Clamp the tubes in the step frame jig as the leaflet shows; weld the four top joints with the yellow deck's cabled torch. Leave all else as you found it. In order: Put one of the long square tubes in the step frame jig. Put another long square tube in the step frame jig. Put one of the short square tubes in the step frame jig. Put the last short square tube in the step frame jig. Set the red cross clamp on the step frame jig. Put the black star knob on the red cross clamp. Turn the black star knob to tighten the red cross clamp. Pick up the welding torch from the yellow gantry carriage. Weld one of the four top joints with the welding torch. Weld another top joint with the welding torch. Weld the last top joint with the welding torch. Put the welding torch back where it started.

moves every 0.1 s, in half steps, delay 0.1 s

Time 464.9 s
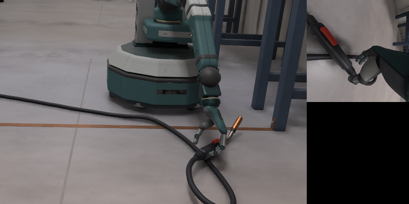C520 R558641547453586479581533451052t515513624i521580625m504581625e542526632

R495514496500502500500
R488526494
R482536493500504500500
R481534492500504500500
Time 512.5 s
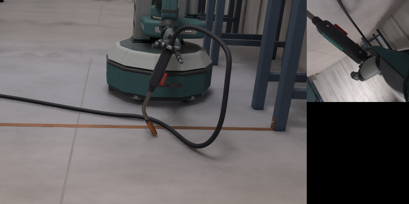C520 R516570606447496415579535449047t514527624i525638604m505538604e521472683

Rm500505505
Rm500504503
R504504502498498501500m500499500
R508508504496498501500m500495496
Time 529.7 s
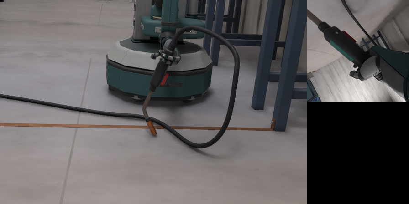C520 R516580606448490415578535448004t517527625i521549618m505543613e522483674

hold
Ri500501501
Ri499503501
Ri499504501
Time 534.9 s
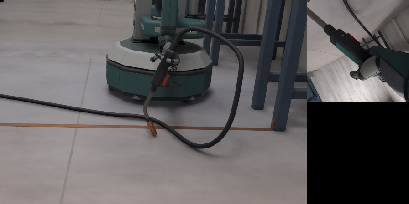C520 R516583606448488415577535447028t517527625i521599624m505541610e522486671

Ri502508498m500499497
Ri502508497m500495495
Ri501508497m500495497
Ri501508497m500496499
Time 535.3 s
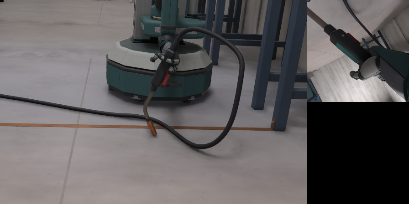C520 R516582606448488415577535447033t517527625i523610620m505539606e522486671

Ri501508497m500496500
Ri501508496
Ri500508496m501497500
Ri500508496
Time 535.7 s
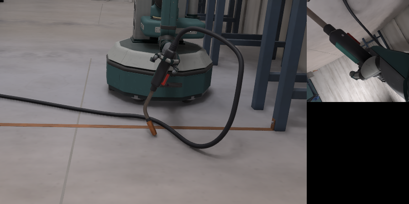C520 R516583606448488415577535447038t517527625i524622615m505538608e522486671

Ri500508495m501499499
Ri501507495m500500498
Ri500502499m499502499
Ri501507494m499502499
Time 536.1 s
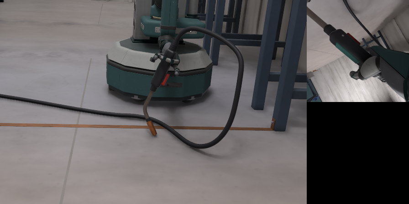C520 R516583606448488415577535447042t517527625i525630610m505539607e522486671

Ri501507494m500502499
Ri501507494m500500499
Ri500503498m500497500
Ri500502499
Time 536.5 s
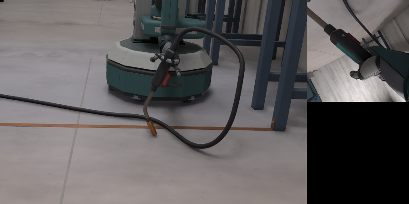C520 R516582606448488415577535447047t517527625i526637604m505541608e522486671

Ri500501499m501496500
Rm501496499
Ri500503497m501496498
Ri500503497
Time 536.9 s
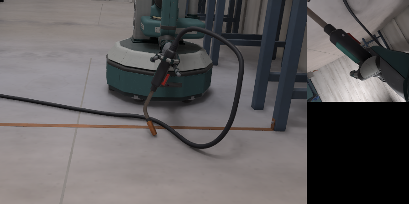C520 R516583606448488415577535447046t517527625i526638603m506538608e522486671

Rm500498497
Ri500502498m500499497
Ri500501499m499501498
Rm499502500
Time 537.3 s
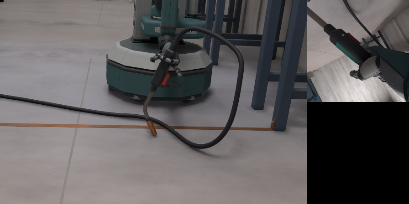C520 R516583606448488415577535447047t517527625i526641601m505538606e522486671

R500504500500500500500m500503502
R497508500i500500499m500502503
R497512500498500501500m500499502
R497512500i500502498m500496500
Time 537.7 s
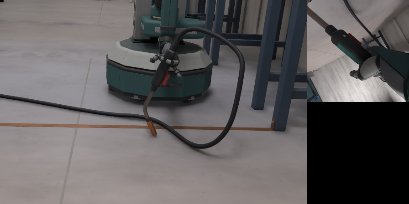C520 R515584606448488416577535447048t517527625i526639603m505542609e521488670

R500514500500500503500
R500512500m501495497
R500514500i500500499m501495495
R500514500
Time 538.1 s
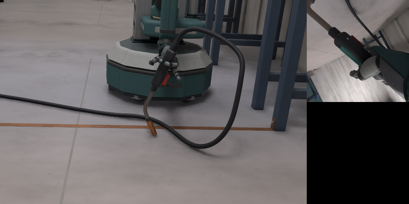C520 R514586606447487416577536447047t517527625i526641600m506537607e521490668

R500510500498500501500i500498502m500499497
Ri500498503m499501499
Rm499503501
R503502500m500504503
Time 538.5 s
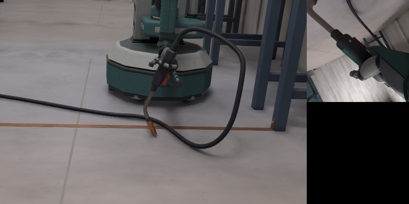C520 R514587605447486416576536446047t517527625i526639602m505539606e521492668

Ri500501499m500504504
Ri500502498m500501503
Rm500497500
Rm500496499
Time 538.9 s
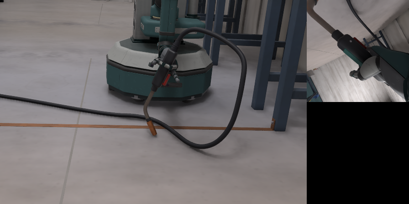C520 R514587605447486416576536446049t517527625i526640601m505542610e521492667

R501502502m500495497
R500506503m500495495
R498510501501500502500m500495494
R500512500m501496495
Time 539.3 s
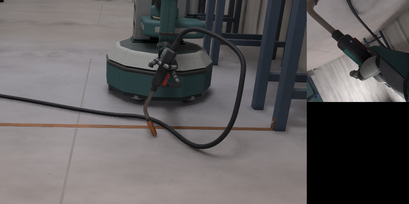C520 R514588606447486416576536446047t517527625i526640601m505538606e521493667

R500512500
R501514502500500503500m501499500
R501516502i501502498m500502503
R503514500i501502497m499503504
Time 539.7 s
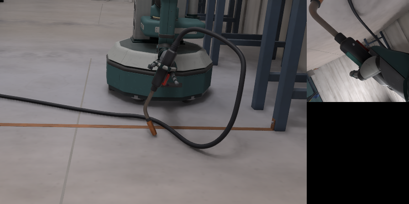C520 R513591606447485416576537446048t517527625i526642600m506538607e521495666

R503508500i501502497m499504505
R503504500501500502500i501502497m500503503
Rm500501501
Rm500498497
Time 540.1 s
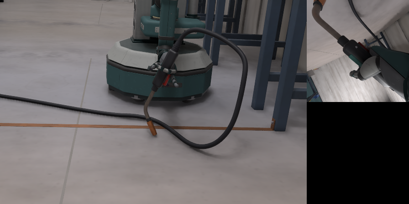C520 R513592606447485416575538446050t517527625i526641600m505542611e521496665

Rm501495495
Rm500494494
R500500500m500495495
Rm500496496
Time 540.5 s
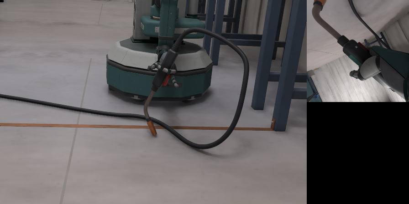C520 R513592606447485416575538446047t517527625i527641600m505537605e521496665

Rm499497499
Rm500499502
Rm500502503
Rm500504504
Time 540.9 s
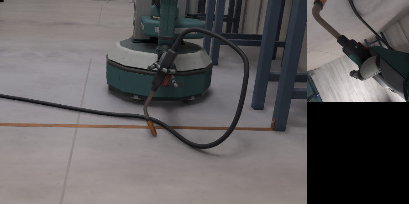C520 R513592606447485416575538446048t517527625i527641600m505538608e521496665

R504500499m500505503
R506500498
Rm500500499
Rm500495496
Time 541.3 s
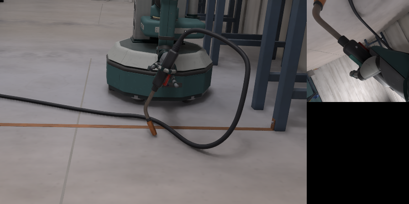C520 R514592605448485416575538446050t517527625i527641600m505542610e521496665

Rm500494495
Rm500495495
R500500500m500495496
hold
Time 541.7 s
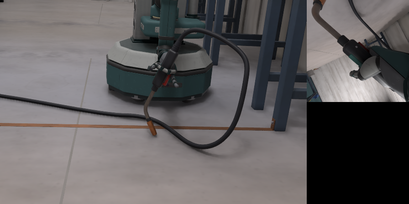C520 R513592605447485416575538446047t517527625i527641600m505538605e521496665

Rm501497500
Rm501500502
Rm500502504
Rm499504504
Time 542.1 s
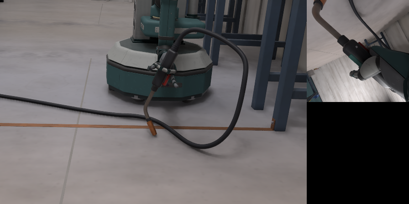C520 R513592605447485416575538446048t517527625i527641600m506538608e521496665

Rm499504502
Rm500502499
Rm500500498
Rm500496496
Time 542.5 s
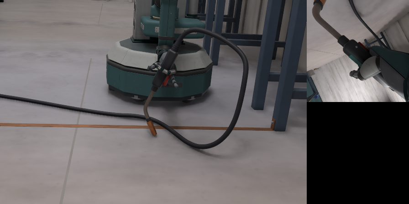C520 R513592605447485416575538446050t517527625i527641600m505542609e521496665

R506500501m500495495
Rm500495496
Rm501495498
hold
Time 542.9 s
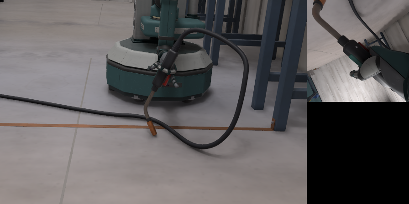C520 R514592605448485416575538446048t517527625i527641600m505538606e521496665

Rm501497500
Rm500500502
Rt499491500m500495494
hold
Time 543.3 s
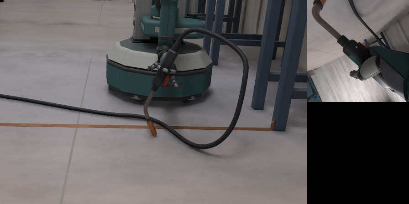C520 R514592605448485416575538446049t517525625i527641600m506537607e521496665

Rt500491500
Rt500491500i499503497
Rt500496500
Rt500502500
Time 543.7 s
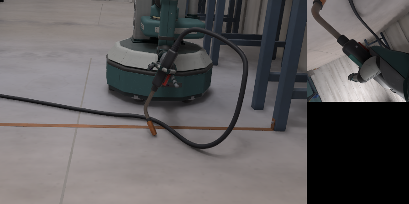C520 R514592605448485416575538446059t516514625i526643597m506533602e521496665

Rt500506500i500502497
Ri501500500
Rt500504500i501498502
Rt501504500i500497503
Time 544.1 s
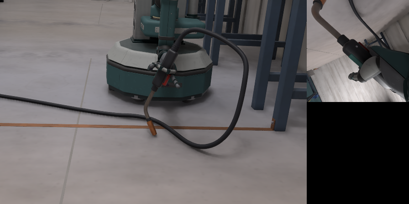C520 R514592605448485416575538446053t516520625i527643598m506533602e521496665

hold
Rt501501500i500499501
Rt500499500
Rt499495500m500497495
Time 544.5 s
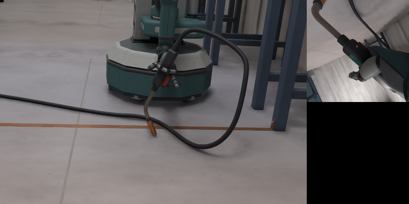C520 R514592605448485416575538446051t517521625i526641599m506533602e521496665

Rt499492500m500496494
Rt499490500
Rt499492500
Rt500496500
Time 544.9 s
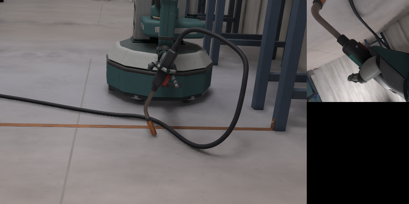C520 R514592605448485416575538446060t516511625i526641599m505531598e521496665

Rt501504500
Rt502511500
Rt502512500
Rt502512499
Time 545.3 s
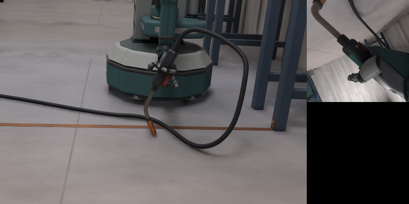C520 R514592605448485416575538446051t517520625i526641599m505531598e521496665

Rt501509499
Rt500504500
Rt499496501
Rt498492500
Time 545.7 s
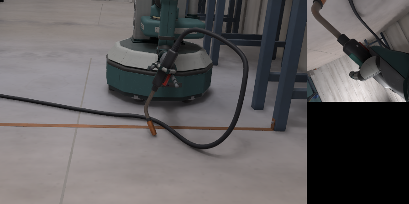C520 R514592605448485416575538446048t517523625i526641599m505532598e521496665

hold
Rt500494500m500498495
Rt500493500m500496494
Rt501496500
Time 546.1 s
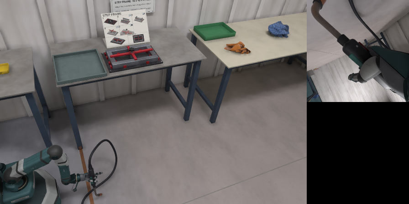C543 R413940496594485470534538586057t516515625i526641599m505531595e353844488

Rt501500501m500497496
Rt502505501
Rt502506501
Rt502506501
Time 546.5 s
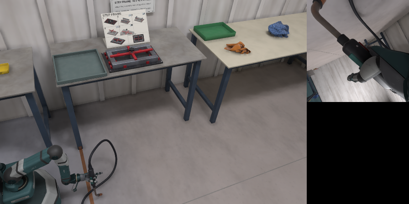C543 R413940496594485470534538586055t518516626i526641599m505530594e353844488

hold
hold
Rt499491499
Rt499491499
